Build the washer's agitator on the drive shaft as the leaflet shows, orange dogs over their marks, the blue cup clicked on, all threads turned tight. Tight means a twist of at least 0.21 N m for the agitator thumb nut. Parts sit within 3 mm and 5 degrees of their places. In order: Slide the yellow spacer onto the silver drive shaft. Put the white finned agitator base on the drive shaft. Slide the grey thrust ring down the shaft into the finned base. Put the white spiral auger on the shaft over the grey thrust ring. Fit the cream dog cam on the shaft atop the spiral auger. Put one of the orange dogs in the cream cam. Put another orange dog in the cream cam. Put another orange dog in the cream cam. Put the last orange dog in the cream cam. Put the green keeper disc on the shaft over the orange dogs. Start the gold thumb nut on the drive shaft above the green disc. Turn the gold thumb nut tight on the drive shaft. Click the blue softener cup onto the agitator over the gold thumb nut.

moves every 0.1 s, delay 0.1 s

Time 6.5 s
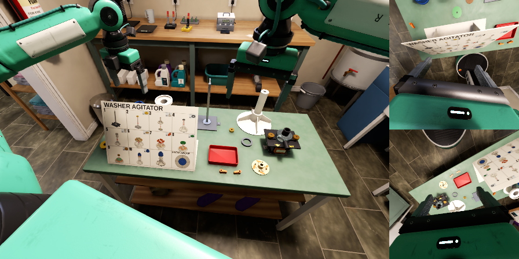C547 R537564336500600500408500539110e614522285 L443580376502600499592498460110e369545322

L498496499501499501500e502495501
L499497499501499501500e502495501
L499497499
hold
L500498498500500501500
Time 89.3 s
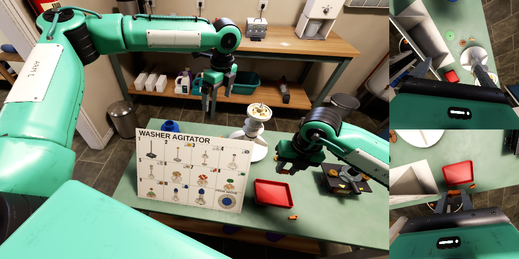C547 R575622325500600500598500480033e639582264 L519591371500600500571500571110e428533353

R492474556501498500500e476471541
R492474557501497500500e474467540
R493473557e469472539
R493475555501498499500
R494477551501498499500
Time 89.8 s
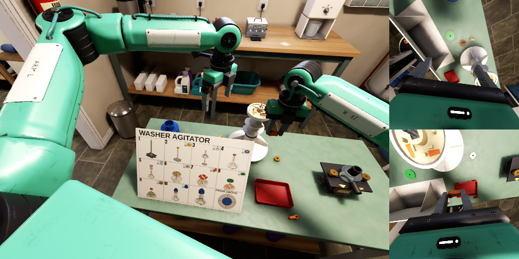C547 R571608355500600499599500484033e624568284 L519591371500600500571500571110e428532353

R495481542
R497486531501499500500
R499492518
R500496507
hold
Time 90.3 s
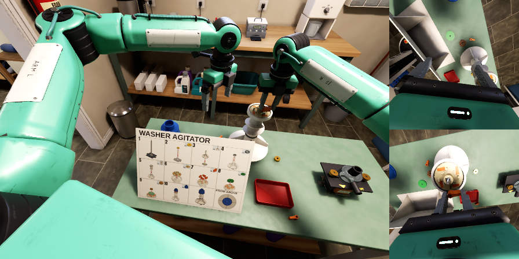C547 R569600373500600499599500487033e613562293 L519591370500600500571500571110e428532353

R501500499501500500500
hold
R500501499
R500502498
R500504498
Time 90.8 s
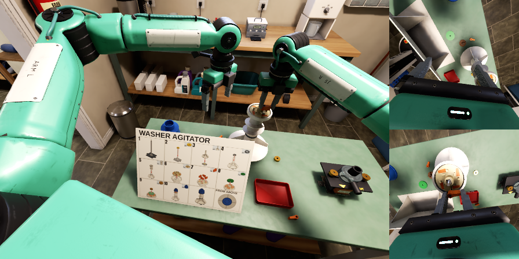C547 R569601373500600500599500487033e613562293 L519591371500600500571500571110e428532353

R501505499
R501505499
R500504499
R500504499
R500504499
